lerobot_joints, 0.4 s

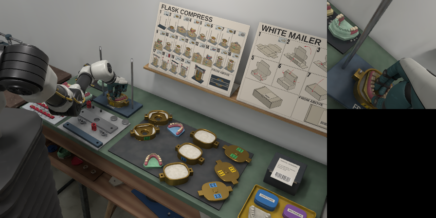R joints 37 0 47 -21 -51 35, 633 -274 58, 0 0 -100, 89 -45 0, 8, tips 16 27 124, 24 52 125, 7 49 126, -11 43 56, -22 42 51. Torso joints 452. Base. Camera -635 -529 934, 80 2 -59, 5 -100 5
{"j1.pos": 36.6, "j2.pos": -0.1, "j3.pos": 47.0, "j4.pos": -20.7, "j5.pos": -51.3, "j6.pos": 34.9, "grip.pos": 9, "thumb_x.pos": 15.7, "thumb_y.pos": 27.0, "thumb_z.pos": 124.4, "index_x.pos": 23.9, "index_y.pos": 51.5, "index_z.pos": 124.9, "middle_x.pos": 7.3, "middle_y.pos": 49.3, "middle_z.pos": 125.7, "ring_x.pos": -10.5, "ring_y.pos": 42.5, "ring_z.pos": 56.1, "little_x.pos": -22.0, "little_y.pos": 41.6, "little_z.pos": 51.0, "t1.pos": 451.6, "forward.pos": 0.0, "left.pos": 0.0, "turn_left.pos": 0.0}

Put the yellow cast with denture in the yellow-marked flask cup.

{"j1.pos": 36.6, "j2.pos": -0.2, "j3.pos": 47.1, "j4.pos": -20.7, "j5.pos": -51.5, "j6.pos": 34.9, "grip.pos": 27, "thumb_x.pos": 16.0, "thumb_y.pos": 18.4, "thumb_z.pos": 123.8, "index_x.pos": 25.0, "index_y.pos": 64.8, "index_z.pos": 125.0, "middle_x.pos": 8.6, "middle_y.pos": 63.5, "middle_z.pos": 125.3, "ring_x.pos": -10.5, "ring_y.pos": 41.5, "ring_z.pos": 58.2, "little_x.pos": -21.3, "little_y.pos": 40.8, "little_z.pos": 51.7, "t1.pos": 451.5, "forward.pos": 0.0, "left.pos": 0.0, "turn_left.pos": 0.0}
